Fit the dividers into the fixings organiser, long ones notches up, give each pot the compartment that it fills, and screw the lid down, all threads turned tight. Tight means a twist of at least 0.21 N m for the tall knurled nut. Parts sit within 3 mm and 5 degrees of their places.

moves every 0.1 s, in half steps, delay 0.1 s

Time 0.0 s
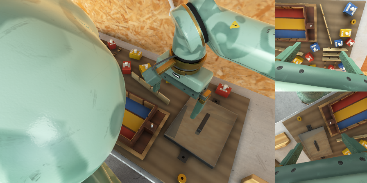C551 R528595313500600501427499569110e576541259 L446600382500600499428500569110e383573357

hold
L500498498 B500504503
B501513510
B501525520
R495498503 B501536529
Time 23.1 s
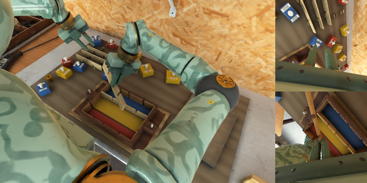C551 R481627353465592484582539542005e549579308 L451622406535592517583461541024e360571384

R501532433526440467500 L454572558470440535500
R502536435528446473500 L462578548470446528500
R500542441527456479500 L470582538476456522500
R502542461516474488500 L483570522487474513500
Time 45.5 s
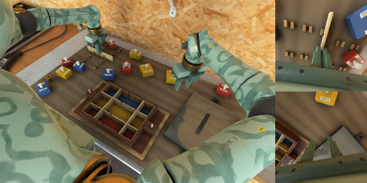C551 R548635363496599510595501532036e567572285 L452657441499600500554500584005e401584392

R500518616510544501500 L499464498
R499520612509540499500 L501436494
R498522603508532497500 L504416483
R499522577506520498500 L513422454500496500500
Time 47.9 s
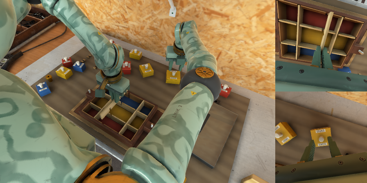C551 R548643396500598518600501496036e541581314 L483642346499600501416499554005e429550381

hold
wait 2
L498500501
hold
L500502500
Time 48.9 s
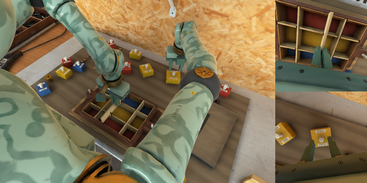C551 R548643396500598518600501496036e541581314 L483645345500600501416500554005e431552380

L500524500
L500526500
L499528498500498500500
L499528498
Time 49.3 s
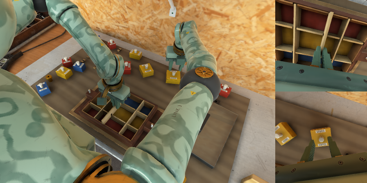C551 R548643396500598518600501496036e541581314 L483650346500600501416499554005e432556381

L499524498
L500516500
L500508500
hold
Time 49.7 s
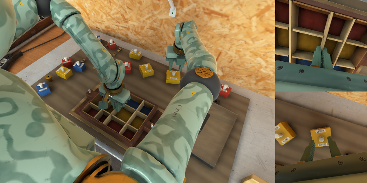C551 R548643396500598518600500496036e541581314 L483655346500600501416499554005e434559381

L499500498
hold
hold
R499512498 L499500498498500501515
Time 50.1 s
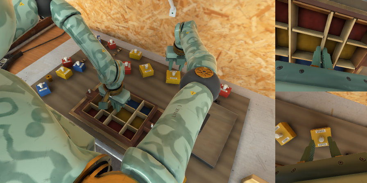C551 R548643396500598518600501496036e541581314 L483655346500600501416499554005e434560381

R499528498 L500496500
R500536500 L500482500500500500500
R500532500 L498462504
R499520498 L480444513
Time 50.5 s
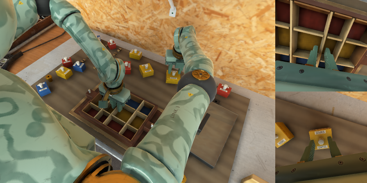C551 R548649396500598518600501496036e540584315 L483653346500600501416499554020e433559381

R499508498502500499472 L459436528500504500516
L435450548500506500500
L421470562500508500500
L413488569500510500500
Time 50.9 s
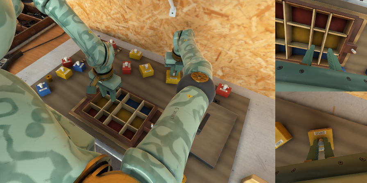C551 R548651396500598518600500496015e540585315 L474642353500600501417500556036e422551384

L409496569500510500500
L409500569501510502500
R500496500 L407500570501512502500
R500482500 L409502569499512503500e377526499
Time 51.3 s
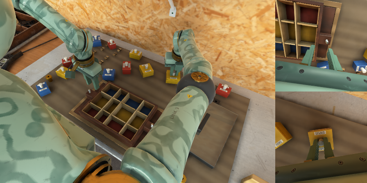C551 R548651396500598518600500496015e540585315 L456641368500600501421500562036e397551389

R499464498 L407502570501510502500e376542491
R493438493 L407502570501510502500e384542481
R485420484 L407500570501510502500e385546471
R463424464500502500500 L410498571501510502500e395544464
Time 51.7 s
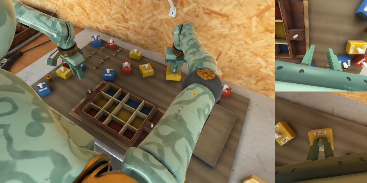C551 R547642395501598519600500496015e542582314 L437641382500600500426500568036e371558387

R442442442498506501500 L409502569501510502500e412534461
R429466429498512501500 L412506570501510502500
R424480425498518501500 L419508563501508502500
R421492422498520501500 L439516546
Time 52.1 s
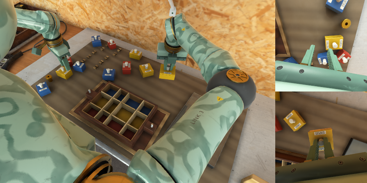C551 R535632384502598519600500490015e553573305 L419641397500600500431500573036e352566379

R421496422498520501500 L461520529
R421498422498520501500 L482514513
R421500422500520500500 L493504504
R421498422500520500500
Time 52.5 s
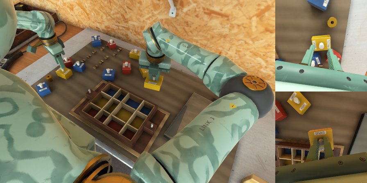C551 R519631368504598518597500476015e558572300 L412645402499600500432499573036e347569376

R420498422498520501500
R421500422498520501500 L500500500
R419502423498518501500
R424508427500516500500
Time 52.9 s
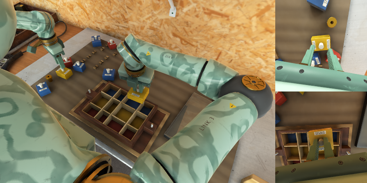C551 R503631352507598517593500462015e558572300 L412645402499600500432499573036e347569376

R431516435500514500500
R452524454
R474526474
R491518489
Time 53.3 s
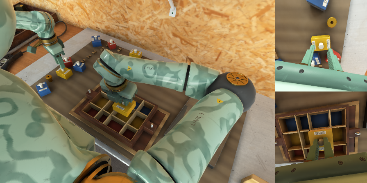C551 R491635341508598517590500455015e553575305 L412645402499600500432499573036e347569376

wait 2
R499498498
hold
R499502498501502502500
R499508498
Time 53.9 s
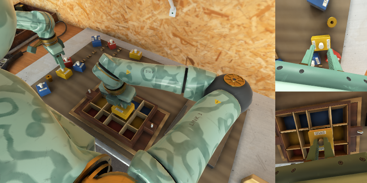C551 R490637340508598516590500456015e553577305 L412645402499600500432499573036e347569376

R499518498
R500528500
R500534500
R499536498
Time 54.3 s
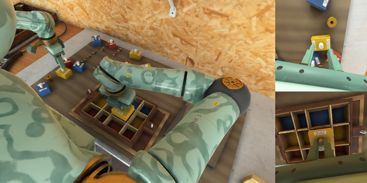C551 R490641340507598517589501455015e553580305 L412645402499600500432499573036e347569376

R499532498
R499524498
R500514500
R499506498
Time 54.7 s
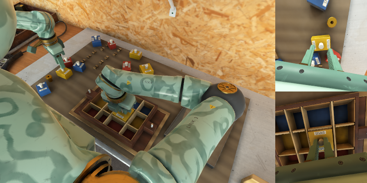C551 R490648340507598517589501455015e553584305 L412645402499600500432499573036e347569376

R499502498
hold
hold
R502500499500500500515 L500514500
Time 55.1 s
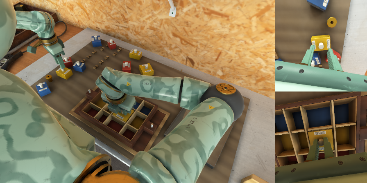C551 R490649340507598516589501455015e552585305 L412645402499600500432499573036e347569376

R502498499 L500528500
R500482500 L500534500
R503464501 L500530500
R530454510502502499500 L498520501
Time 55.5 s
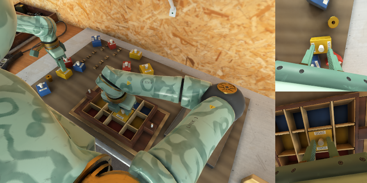C551 R490647340507598516589501455030e553584305 L412650402499600500432499573036e348570377

R562458520503504501506 L499510498500500500473
R590472526504508500500
R604488529505512497500
R610498532506516494500
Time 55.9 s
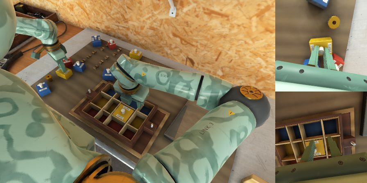C551 R504640344508598519587502451036e559578298 L412652402499600500432499573015e349571377

R611500534507518496500
R612498531508518495500 L500498500500500500494
R612498531507516493500 L500496500
R610498532507516493500 L499482498
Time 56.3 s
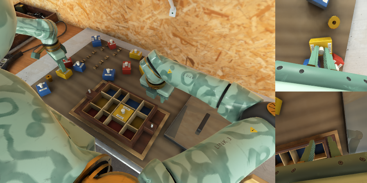C551 R530639352515596522580502440036e567577285 L412652402499600500432499573015e349571377

R611500534507518493500 L501462497
R610500532507518493500 L507436493
R610500532507516493500 L520420483
R608498533507516493500 L544426465498506501500
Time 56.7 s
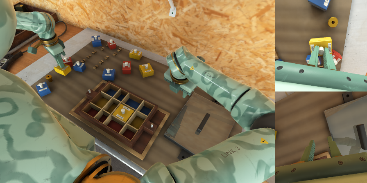C551 R550640358521595524573501432036e569577281 L413643401499600500432499573015e347570376

R610498532507518493500 L567444449498516501500
R611500534506518491500 L581466437500530500500
R611500534506516491500 L585482432500540500500
R608498533506516491500 L587492431500548500500
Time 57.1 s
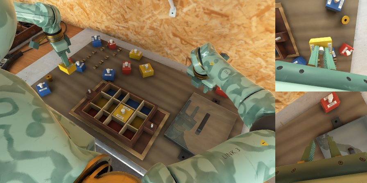C551 R574640365528593525564501423036e569579281 L427633391499600500443499582015e354564380

R607498534506516491500 L587496431499552498500
R604502534505514492500 L587500431499554498500
R595504530504510495500 L587500431499554498500
R569510523 L589498432499552498500
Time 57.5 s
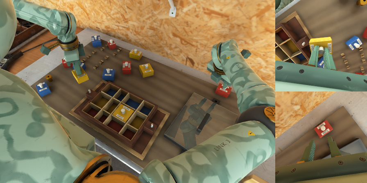C551 R596640372535591524556501417036e566581287 L445633377499600501477499597015e373560388

R542514514 L589498432499552498500
R517512508 L588500430499554498500
R505504504501500497500 L588500430499554498500
L589498432499552498500
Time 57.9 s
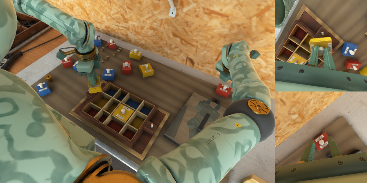C551 R604642375536590525555501416036e562583293 L463633363499600500515500599015e396559391

L589498432499552498500
L588498430499554498500
L588498433501554497500
L589500432501552497500
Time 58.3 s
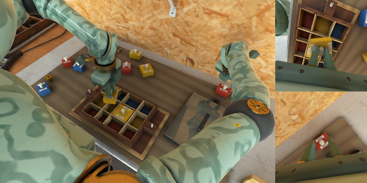C551 R604642375536590525555501416036e562583293 L481633348499600500550500587015e419560388

L588502433499550498500
L586508434499542498500
L577516442501530497500
L556524458501516497500
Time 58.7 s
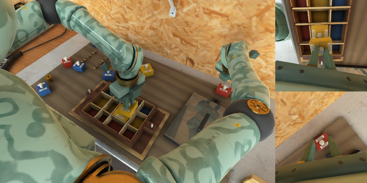C551 R604642375536590525555501416036e562583293 L499634335499600500575500566015e439564378

L532528475
L511520491499502498500
hold
hold
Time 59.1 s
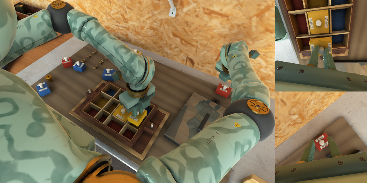C551 R604642375536590525555501416036e562583293 L505639330500600500578500562015e447569373

L500498500
hold
L502504499
L501510497503500501500
L501518497
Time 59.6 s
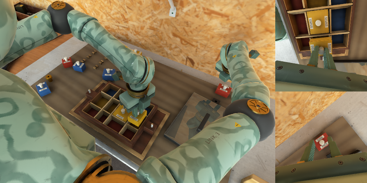C551 R604642375536590525555501416036e562583293 L505639330500600500578500562015e447570373

L499526498
L497534499
L499538498
L500534500
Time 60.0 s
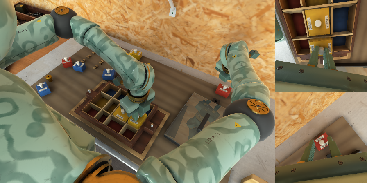C551 R604642375536590525555501416036e562583293 L505646330500600501578499562015e448573372

L500526500
L500514500
L499506498
hold
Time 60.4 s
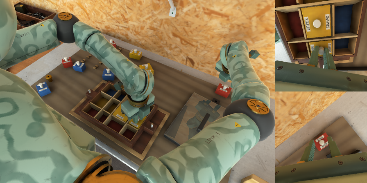C551 R604642375536590525555501416036e562583293 L505650330500600501578499562015e448577372

hold
R497514499 L499500498500500500515
R497528499 L499498498
R497536499 L500482500
R497532499 L502464506
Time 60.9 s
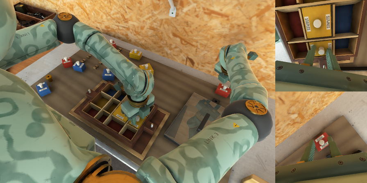C551 R604645375536590525555501416036e562585294 L505651330500600501578499562030e448577372

R499520498502500499500 L499454532503504501500
R499508498502500499473 L497456566504510502506
L496470595506520506500
L495488609510528508500
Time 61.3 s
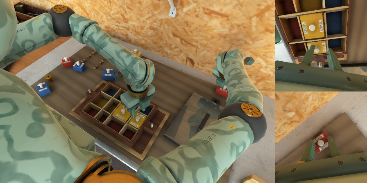C551 R604650375537589525555501416022e561587294 L505643337499600503580499560036e445572374

L494498615514534508500
L494500615516536507500
R499498498500500500494 L495498616516538507500
R499496498 L496498618515538505500
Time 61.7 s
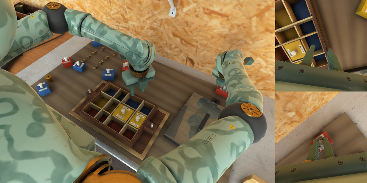C551 R604650375537589525555501416015e561587294 L504641360495599512592500540036e439573379

R499480498 L496500618517536504500
R497460499 L496500618518536503500
R486432497 L495498616517538501500
R468416494500498500500 L497498615517538501500
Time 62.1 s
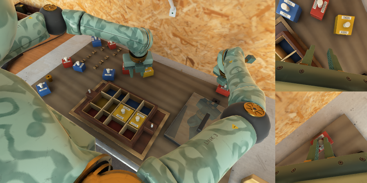C551 R604646375537589525555501416015e562585293 L504641385496597523599500514036e434577382

R437424486500490500500 L495500616518538498500
R409448479498478501500 L497500615518538498500
R395472476498458501500 L497498615517536497500
R390486475498440501500 L499498614517536494500
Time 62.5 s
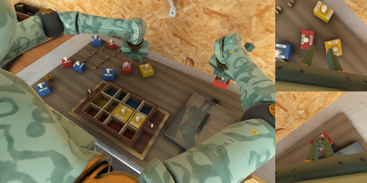C551 R592632373535589528561501421015e567577285 L503641409503594534599501487036e428581385

R391494477499430503500 L498500610516530495500
R391498477499426503500e516496454 L498504603511524495500
R394500477498424501500 L500510575507514496500
R392500475500422500500 L501514547
